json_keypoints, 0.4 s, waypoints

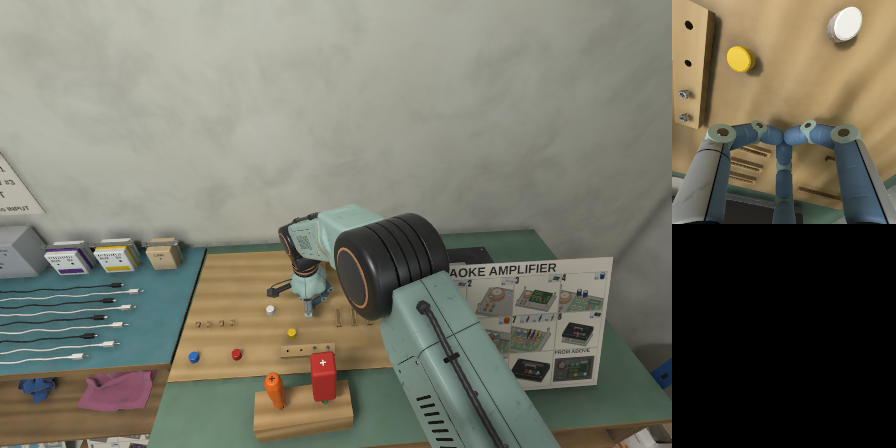R 564 261 37, 2 -6 -100, 100 -6 2, 2, tips 0 -9 132, 8 5 132, -8 5 132. Base. Camera 55 208 762, 75 -1 -66, -2 -100 0
{"arm": {"points": [561.9, 267.9, 157.1, 553.2, 262.0, 37.0, 575.4, 260.6, 37.6], "thumb": [0.0, -9.3, 132.0], "index": [7.5, 4.6, 132.0], "middle": [-7.9, 4.8, 132.1]}, "base": [0.0, 0.0, 0.000]}

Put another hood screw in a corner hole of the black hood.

{"arm": {"points": [525.7, 304.4, 166.9, 529.8, 268.2, 52.2, 549.1, 275.3, 52.4], "thumb": [0.0, -6.2, 129.7], "index": [4.1, 2.7, 129.5], "middle": [-4.3, 2.9, 129.8]}, "base": [0.0, -0.4, 0.000]}
